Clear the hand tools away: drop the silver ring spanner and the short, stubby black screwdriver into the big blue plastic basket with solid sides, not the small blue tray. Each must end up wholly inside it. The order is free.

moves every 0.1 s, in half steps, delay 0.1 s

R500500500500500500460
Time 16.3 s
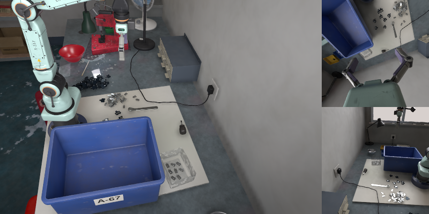C546 R471601414500600500498500600092e406569414

R502512507500500500460
R505530515500500500460
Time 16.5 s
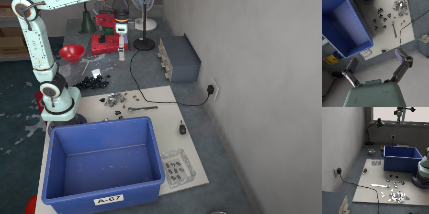C546 R471601414500600500498500600092e406569414

R510560531500498500460
R513588545500498500460
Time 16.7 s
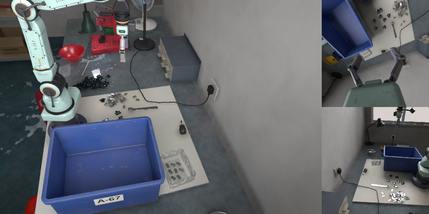C546 R472604415500600500498500600067e405569414

R516610556500496500477
R519622561500494500500
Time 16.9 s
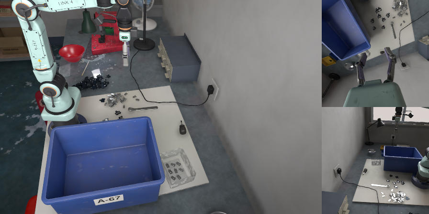C546 R473615420500600500497500600037e406569414

R520626564500492500500
R520626564500492500500
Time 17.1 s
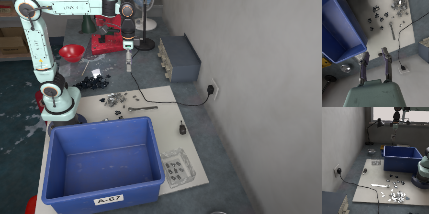C546 R475623424500600500495500600035e407569415

R520626564501494499500
R518624563501494499500
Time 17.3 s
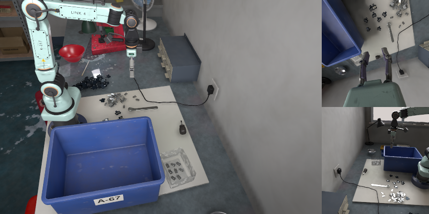C546 R477636431500600500493500600035e413570416

R518626563501492499500
R518626563500492500500
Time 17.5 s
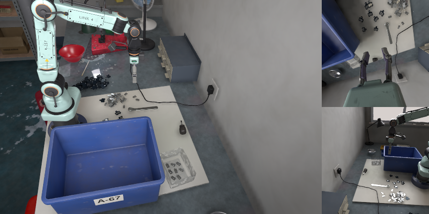C546 R478647437500600500491500600035e418571418

R519628561500492500500
R518626560500492500500
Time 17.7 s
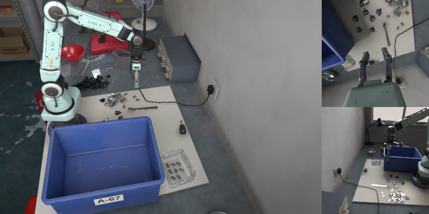C546 R480658442500600500488500599035e426573421

R518628557
R516628556501492499500
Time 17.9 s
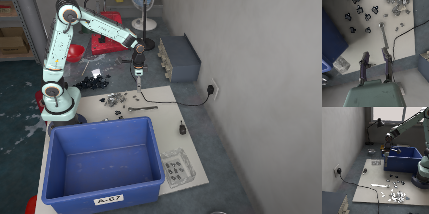C546 R481669447500600499486500599035e434577425

R518630552501492499500
R515632546
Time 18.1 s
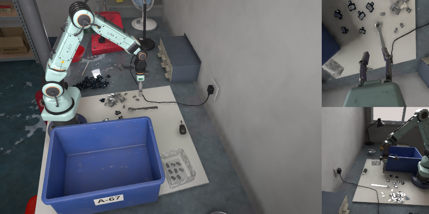C546 R483681452500600500484500599035e442582429

R511628535500496500500
R508620524
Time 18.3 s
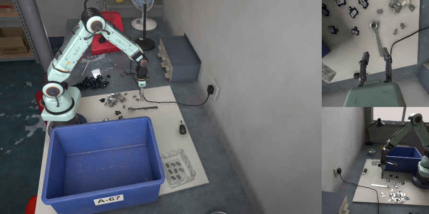C546 R484692456500600500483500598035e449589433

R503596514500498500500
R503570506
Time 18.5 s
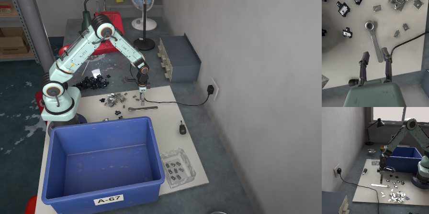C546 R484702457499600500482500598035e454595436

R501540501
hold
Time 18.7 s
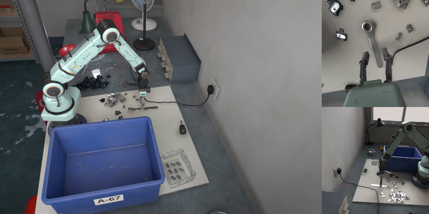C546 R485705457500600500482500598035e455597437

hold
hold
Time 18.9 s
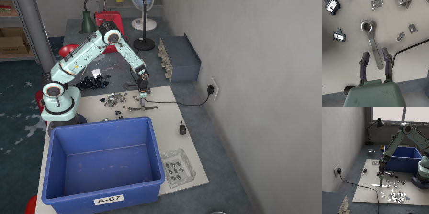C546 R485707457500600500482500598035e457598437

R499500499
R500504500
R500508500
R500512500501498499500
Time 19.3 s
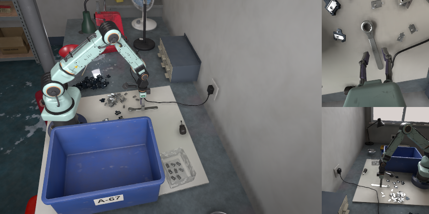C546 R485707457500600500482500598035e457599437

R500512500
R499514499
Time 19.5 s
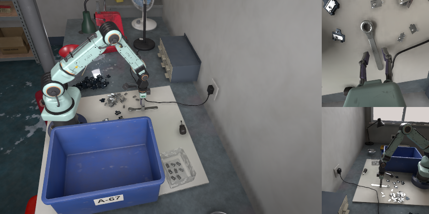C546 R485708457500600500481500598035e457599437

R500514500
R500514500
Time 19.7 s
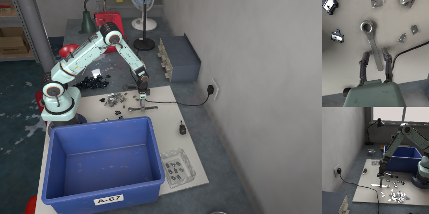C546 R484709457500600500481500598035e458600438

R500514500
R500514500
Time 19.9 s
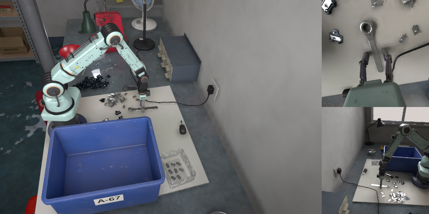C546 R485710457500600500481500598035e458601438

R500500500
hold
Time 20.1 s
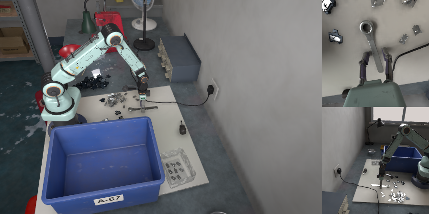C546 R485710457500600500481500598036e458601438

hold
hold
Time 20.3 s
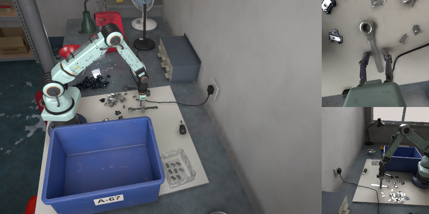C546 R485710457500600500481500598035e458601438

hold
hold
R500498500500500500465
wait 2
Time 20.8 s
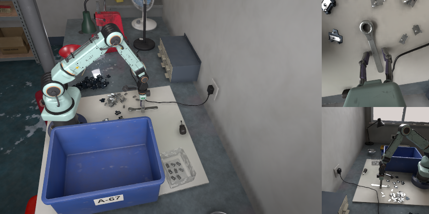C546 R485710457500600500481500598035e458600438

R500498500
hold
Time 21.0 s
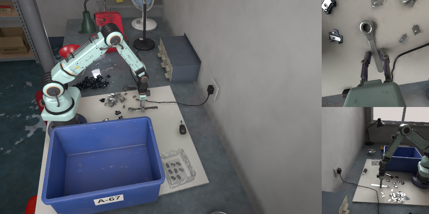C546 R485710457500600500481500598018e458600438

hold
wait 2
R500482500
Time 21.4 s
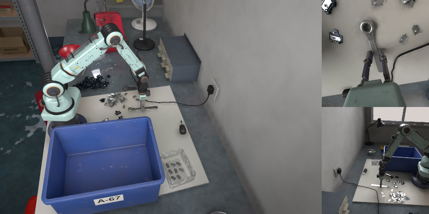C546 R485710457500600500481500598016e458600438

R499460499
R497430492
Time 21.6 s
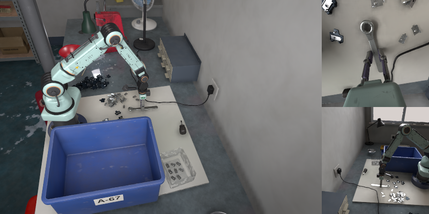C546 R484708457500600500481500598016e457599437

R495412482
R495418476
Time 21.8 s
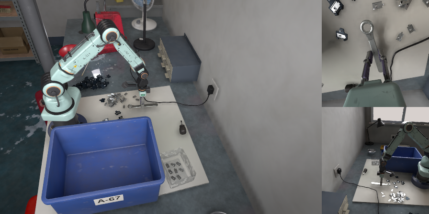C546 R484701456501600500481500598016e453593435

R493438478
R495468485
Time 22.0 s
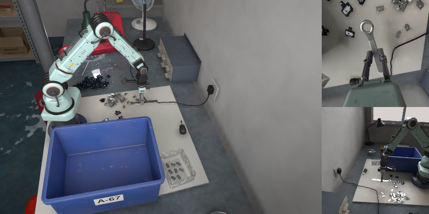C546 R484695454501600500481500598016e451591433

hold
hold
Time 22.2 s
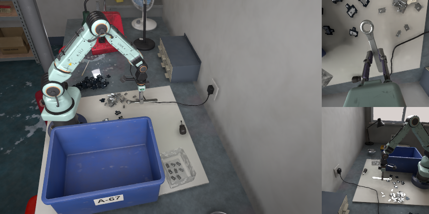C546 R483693453500600500481500598016e449588432

hold
R498484490
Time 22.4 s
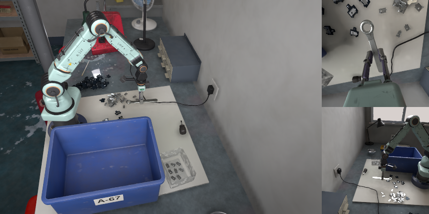C546 R483693453500600500481500598016e449588432

R495464476
R488438451
